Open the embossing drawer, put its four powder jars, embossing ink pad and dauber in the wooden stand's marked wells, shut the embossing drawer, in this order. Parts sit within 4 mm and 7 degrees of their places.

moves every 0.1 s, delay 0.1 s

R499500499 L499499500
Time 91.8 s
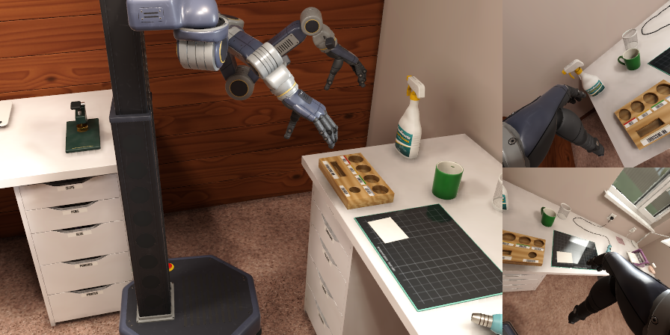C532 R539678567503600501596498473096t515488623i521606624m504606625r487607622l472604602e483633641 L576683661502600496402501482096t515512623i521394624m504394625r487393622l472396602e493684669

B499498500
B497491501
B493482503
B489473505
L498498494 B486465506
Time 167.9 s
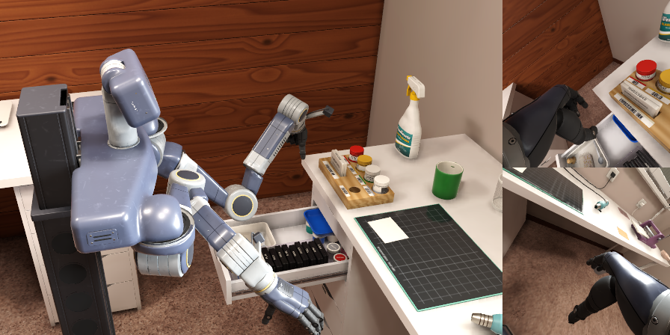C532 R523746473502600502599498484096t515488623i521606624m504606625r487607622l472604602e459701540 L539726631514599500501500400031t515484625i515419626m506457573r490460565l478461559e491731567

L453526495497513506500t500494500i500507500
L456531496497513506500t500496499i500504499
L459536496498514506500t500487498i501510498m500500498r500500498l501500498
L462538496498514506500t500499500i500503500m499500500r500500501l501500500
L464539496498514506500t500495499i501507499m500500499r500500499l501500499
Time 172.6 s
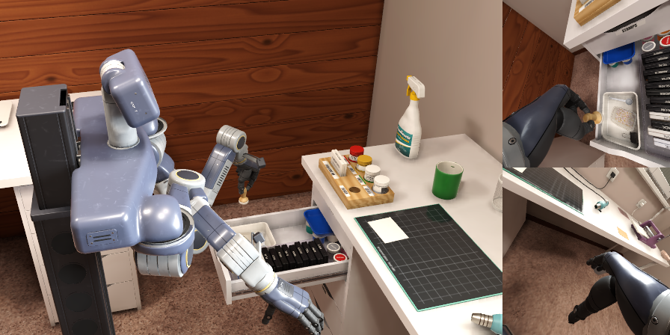C532 R523746473502600502599498484096t515488623i521606624m504606625r487607622l472604602e459701540 L496755621479598496438483423006t515468624i515438625m507456563r490459557l478459552e460755564

L539466492500496500500r500499499e548468488
L541468491500496500500e546462479
L543471490501495500500e540459474
L545474490501496500500e531463483
L546478490500496499500
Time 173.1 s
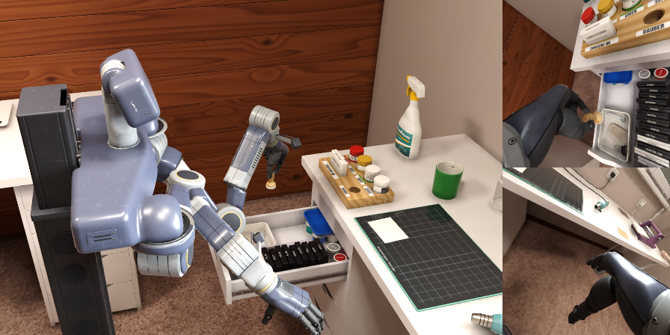C532 R523746473502600502599498484096t515488623i521606624m504606625r487607622l472604602e459701540 L518737617478597494445482418006t515468624i515438625m507455563r490458556l478458551e485736557

L547482491500496499500
L549486490500496500500e517476506
L550490489500496500500e516475507
L550494490500497499500e515473505
L550497490500497499500
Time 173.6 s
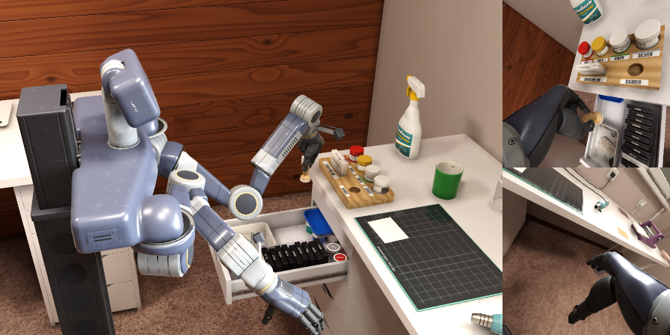C532 R523746473502600502599498484096t515488623i521606624m504606625r487607622l472604602e459701540 L547727611478597492452482414006t515468624i515438625m507455563r490457556l478458551e497720557

L550501490500497499500
L550504490500497499500
L544505492500497499500
L535505493
L523504495500499498500
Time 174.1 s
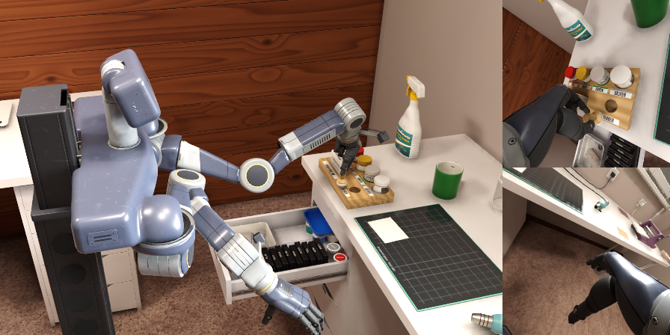C532 R523746473502600502599498484096t515488623i521606624m504606625r487607622l472604602e459701540 L574728605478597491457482411006t515468624i515438625m507455563r490457556l478458551e504702563

L513502497
L506501499
hold
L499500499
hold
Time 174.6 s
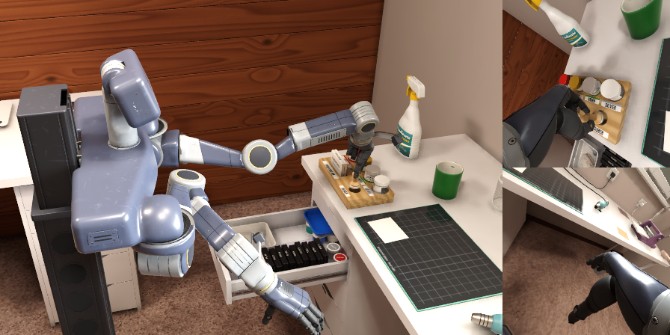C532 R523746473502600502599498484096t515488623i521606624m504606625r487607622l472604602e459701540 L582729604480598491458483411006t515468624i515438625m507455563r490457556l478458551e506693568

hold
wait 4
L498499500
hold
hold
hold
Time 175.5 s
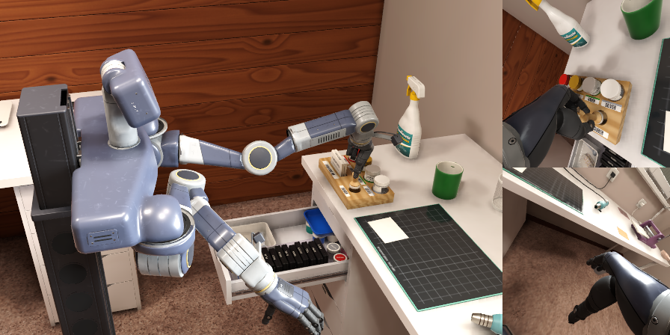C532 R523746473502600502599498484096t515488623i521606624m504606625r487607622l472604602e459701540 L581729604480598491458483411006t515468624i515438625m507455563r490457556l478458551e506694568

L498504499500499500500
L498508499
L498511499
L498511499
L498510499
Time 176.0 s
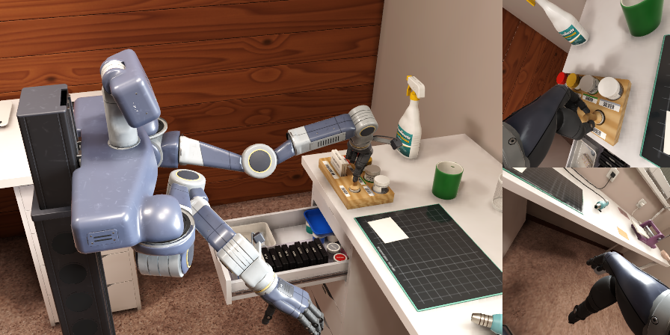C532 R523746473502600502599498484096t515488623i521606624m504606625r487607622l472604602e459701540 L581733604480598491459483411006t515468624i515438625m507455563r490457556l478458551e505696567

L499508499
L499505499
L499502500t502489497i502510497
L498500500t501496499i501503499
L498500500t500501500i500499500
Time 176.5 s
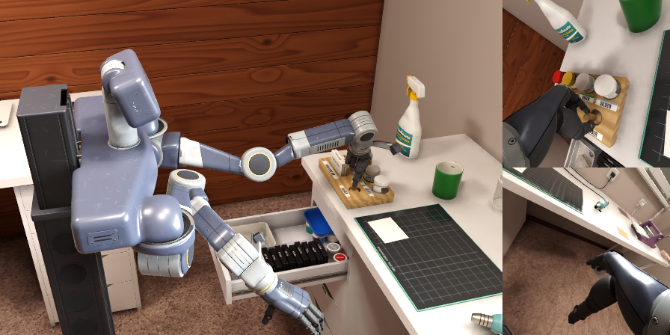C532 R523746473502600502599498484096t515488623i521606624m504606625r487607622l472604602e459701540 L581736604480598491458483411006t516468624i516438625m507455563r490457556l478458551e505698567

Lt499502500i499498500
Lt499503500i499497500
Lt500504500i500496500
Lt500506500i500495500m500501505r500500503l500502504
Lm500501506r500501504l500501503
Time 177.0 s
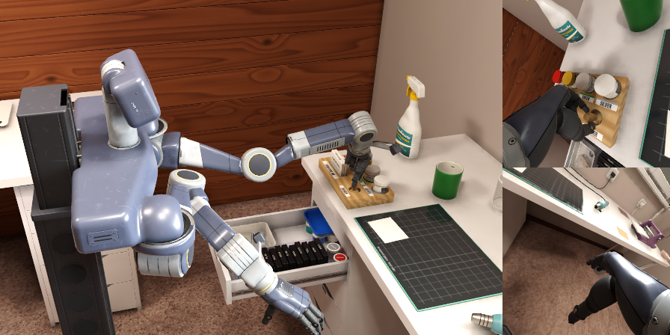C532 R523746473502600502599498484096t515488623i521606624m504606625r487607622l472604602e459701540 L581736604480598491458483411013t515472624i515434625m507455563r490457556l478458551e505698567

Lm500500506r500502507l501502506
Lm499500506r500501504l501500503
Lm499500505r500500504l500500503
Lm500501504r500500502l500500502
Lm500500502r500500502
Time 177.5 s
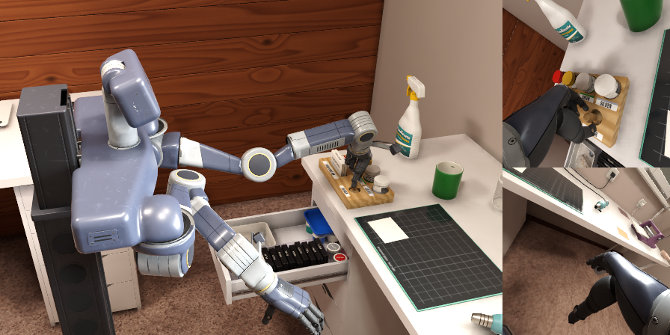C532 R523746473502600502599498484096t515488623i521606624m504606625r487607622l472604602e459701540 L581736604480598491458483411018t515476624i515430625m506457572r490459563l478460557e505698567

Lm500500502r500500502
Lr500500502l501500501
L499497499t500496500i500504500r500501502l501501501
L498483499t500495500i500505500
L496470500
L489474499501501497500t500497499i500503499m500500499
L481487498501502495500t501492498i501508498m500500498r500500498l500499499
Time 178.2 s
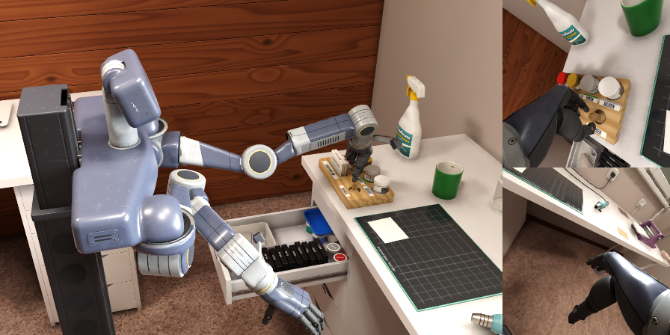C532 R523746473502600502599498484096t515488623i521606624m504606625r487607622l472604602e459701540 L581730604480598491458483411011t515472624i515434625m506457574r490460566l479461559e505695567

L477494498501502494500t500499500i500502500m500499500r500500499l500499500
L476494498501502494500t500495499i500506499m500500499r500500498l500500499
L471496497502502493500t500492498i501508498m500500497r500500497l500500497e486537491
L465498497502502490500t499503501i499497501m500500501r500500501l500500501e480545494
L460501497502503489500e475547494
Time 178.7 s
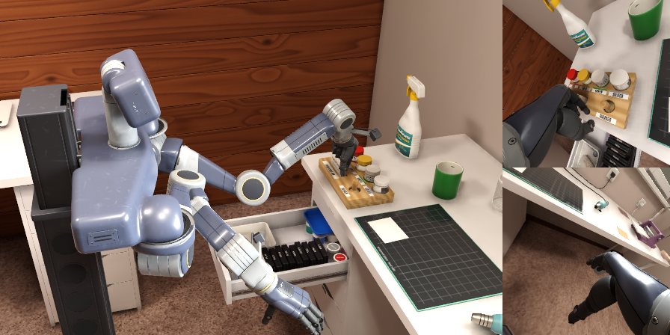C532 R523746473502600502599498484096t515488623i521606624m504606625r487607622l472604602e459701540 L569725603492599493454490412001t515465623i516442624m506457572r490460564l479461558e500713558

L453505497502504488500m500500502r500500502l500500502
L447511497502504486500m500500501r500500501
L446518497502504486500
L448523498503503488500
L450528499502503489500
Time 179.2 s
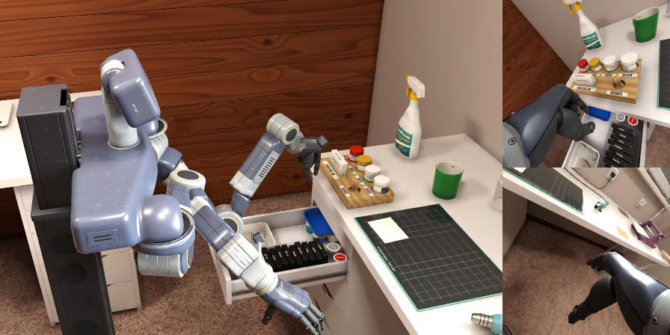C532 R523746473502600502599498484096t515488623i521606624m504606625r487607622l472604602e459701540 L545730602516599497447506416010t514471624i515436626m506457574r490460566l478461559e480740554

L452530499502503490500
L457528500502502491500
L462525500501502492500
L465523499501502493500
L467522499502502493500
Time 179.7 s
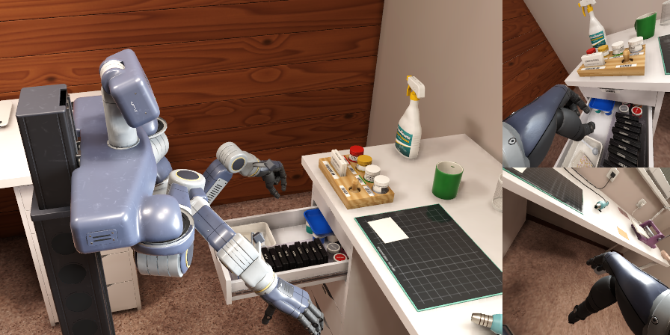C532 R523746473502600502599498484096t515488623i521606624m504606625r487607622l472604602e459701540 L522745601534594500445520419010t514471624i515436626m506457574r490460566l478461559e440760561

L467521500502502493500e410486532
L466522500501502493500e411473521
L464525499501502493500e414461504
L463526498501503492500e420451491
L460528499502503491500e429444477
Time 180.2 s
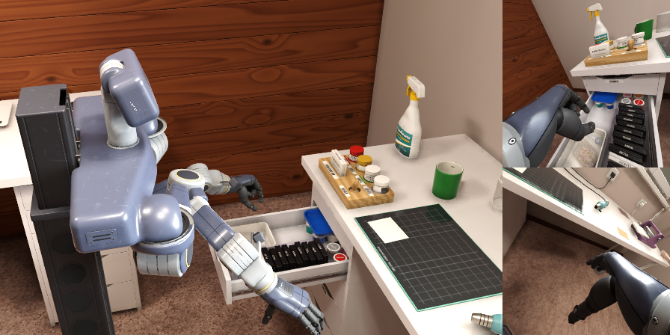C532 R523746473502600502599498484096t515488623i521606624m504606625r487607622l472604602e459701540 L504757602547588501445530422010t514471624i515436626m506457574r490460566l478461559e393750574

L456530499502503490500
L453532497502504489500
L453532496502504489500
L454532496501504489500
L454532498501504489500
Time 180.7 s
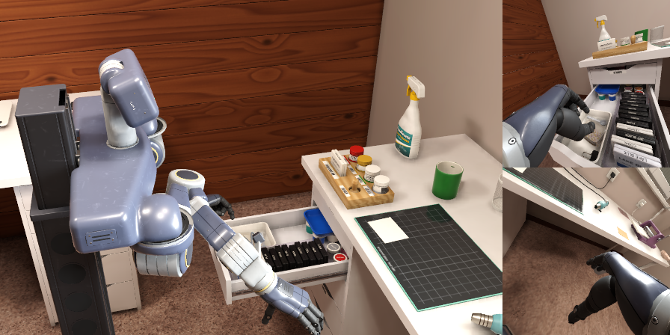C532 R523746473502600502599498484096t515488623i521606624m504606625r487607622l472604602e459701540 L483772601561579501447541425010t514471624i515436626m506457574r490460566l478461559e369723549

L455532499502504489500
L458533499502503489500
L469536500502502492500
L485541500501502496500
L503537502500501498500
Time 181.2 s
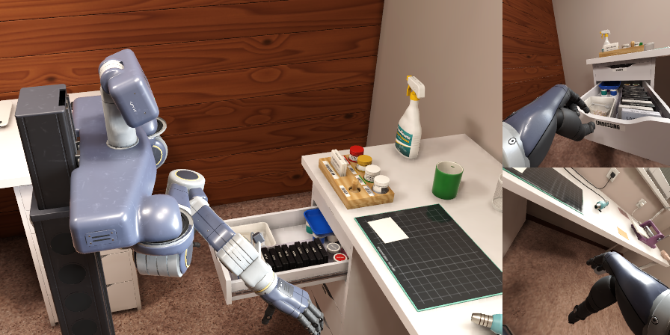C532 R523746473502600502599498484096t515488623i521606624m504606625r487607622l472604602e459701540 L460789601575566499453552429010t514471624i515436626m506457574r490460566l478461559e374724537

L516526504
L516513503
L508504501
hold
hold
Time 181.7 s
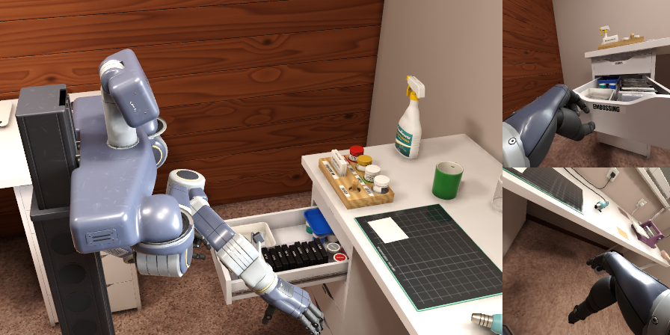C532 R523746473502600502599498484096t515488623i521606624m504606625r487607622l472604602e459701540 L463803602577564498453554430010t514471624i515436626m506457574r490460566l478461559e380734542

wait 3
L500500500
hold
hold
L501500500
L504500500e504503498
L508500501
L514499503
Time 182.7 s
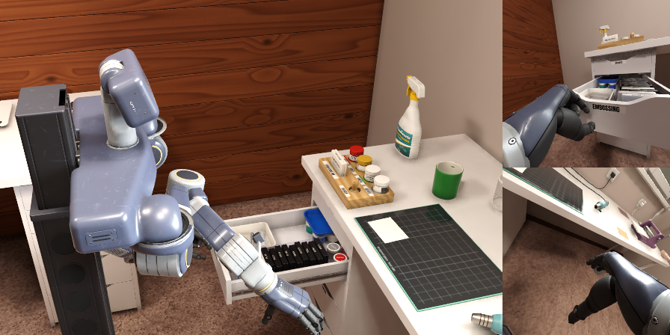C532 R523746473502600502599498484096t515488623i521606624m504606625r487607622l472604602e459701540 L464804602577564498453554430010t514471624i515436626m506457574r490460566l478461559e380734541

L521499505
L532499506
L539499508i499495501
L545499509i499494501
L549499510i499493501
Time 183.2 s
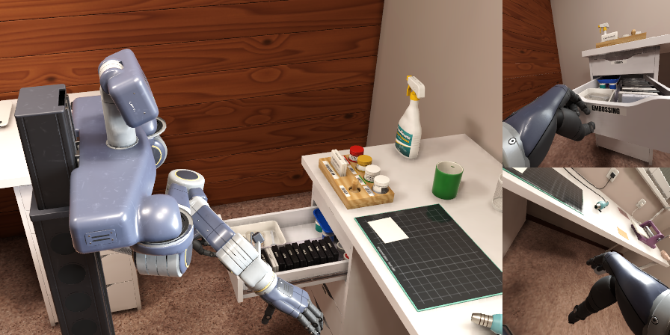C532 R523746473502600502599498484096t515488623i521606624m504606625r487607622l472604602e459701540 L476804605577564498453554430008t514471624i516440625m506457574r490460566l478461559e384740545

L550499511i499492501
L550499511
L550498511i499492502
L550498511i499492502
L550498511i499491502
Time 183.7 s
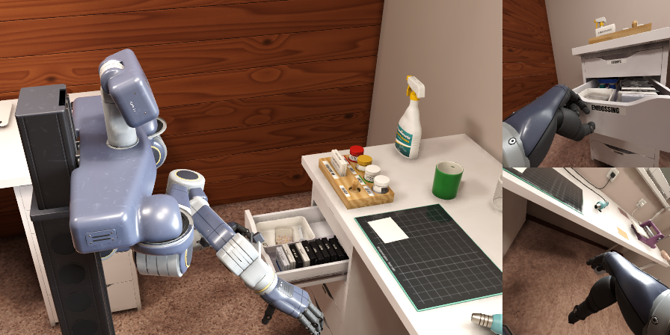C532 R523746473502600502599498484096t515488623i521606624m504606625r487607622l472604602e459701540 L499804611576564498453554430009t514471624i516438624m506457574r490460566l478461559e397751553

L549498511
L549498511
L549498511i499492502
L549498511
L549498511i499492502
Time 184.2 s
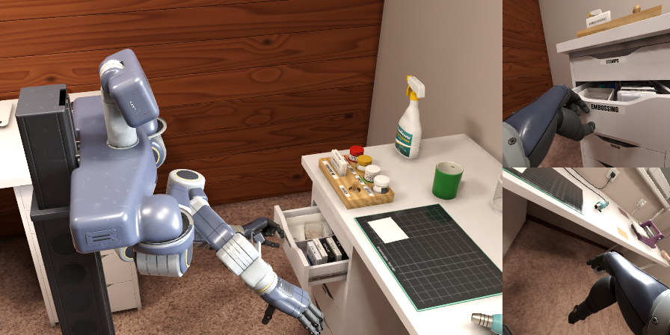C532 R523746473502600502599498484096t515488623i521606624m504606625r487607622l472604602e459701540 L525804617576564498453554430010t514471625i515436625m506457574r490460566l478461559e415759562

L549497511
L548497511i499493501
L542497510
L534497508i499494500
L524498506i499495500
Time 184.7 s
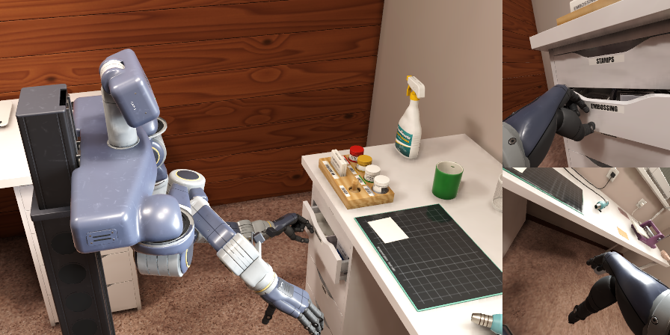C532 R523746473502600502599498484096t515488623i521606624m504606625r487607622l472604602e459701540 L552804623576564498453554430011t514471625i515434626m506457574r490460566l478461559e439760568

L517498504i500496500
L510500502i500502500
L506499500i501503500
L505500499i500501500
hold
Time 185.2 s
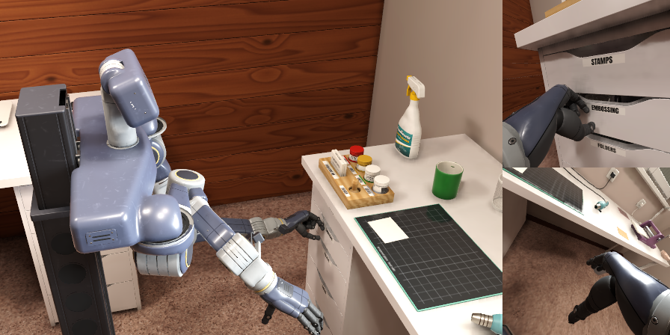C532 R523746473503600502599498484096t515488623i521606624m504606625r487607622l472604602e459701540 L560803626577564499454554430010t514471625i515436625m506457574r490460566l478461559e447759571

hold
Li499495502
L499499498t501504500i499489502
L486497495t500512500i499478501
L472493491t501519500i500468499
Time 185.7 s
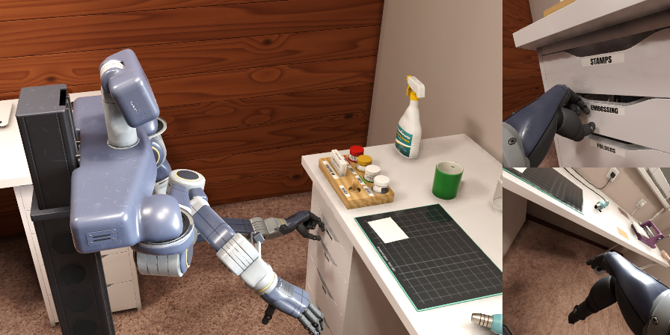C532 R523746473502600502599498484096t515488623i521606624m504606625r487607622l472604602e459701540 L560804626577564498453554430009t515472625i515438625m506457574r490460566l478461559e447759571

L463492490t500516500i500478499
L462492490i500494500
L463493490i500504501
L464493490i500506501
L464492491i500503500
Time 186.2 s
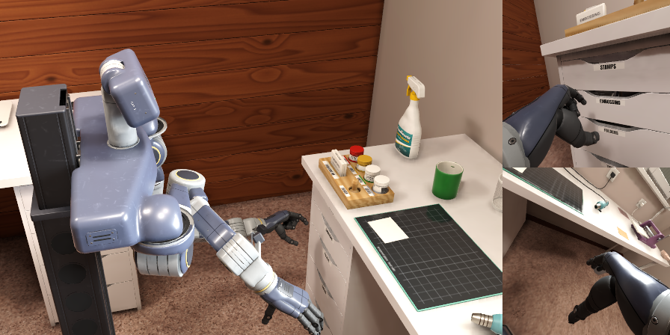C532 R523746473502600502599498484096t515488623i521606624m504606625r487607622l472604602e459701540 L542800621576564498453554430041t515491625i515412625m506457574r490460566l478461559e428761566

L466493491
L479495494
L493498498
hold
hold
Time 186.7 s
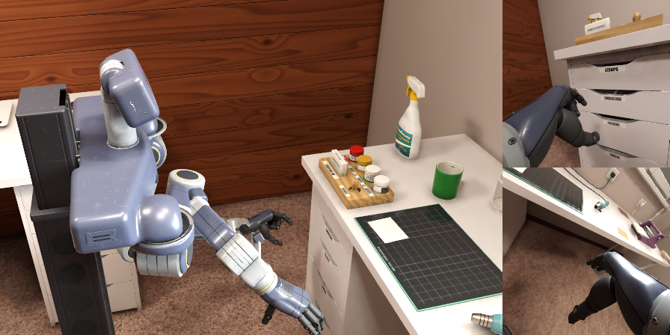C532 R523746473502600502599498484096t515488623i521606624m504606625r487607622l472604602e459701540 L529797618577564498453554430040t515491625i515415626m506457574r490460566l478461559e415759561

hold
hold
hold
hold
hold
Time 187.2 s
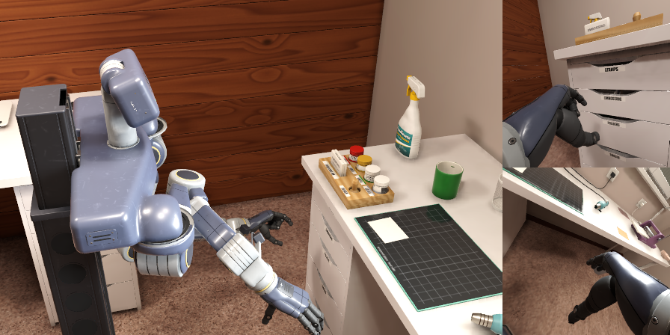C532 R523746473502600502599498484096t515488623i521606624m504606625r487607622l472604602e459701540 L529797618577564498453554430040t515491625i515415626m506457574r490460566l478461559e415759561

hold
hold
hold
hold
hold
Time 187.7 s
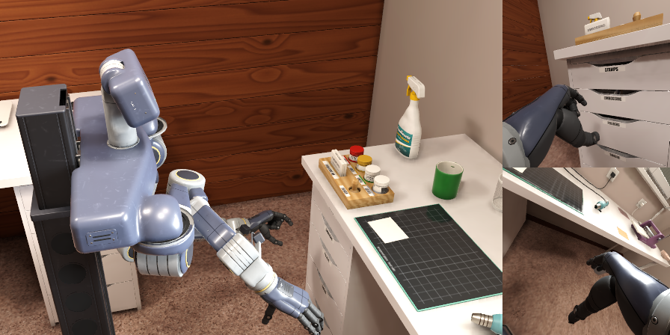C532 R523746473502600502599498484096t515488623i521606624m504606625r487607622l472604602e459701540 L529797618577564498453554430040t515491625i515415626m506457574r490460566l478461559e415759561

done
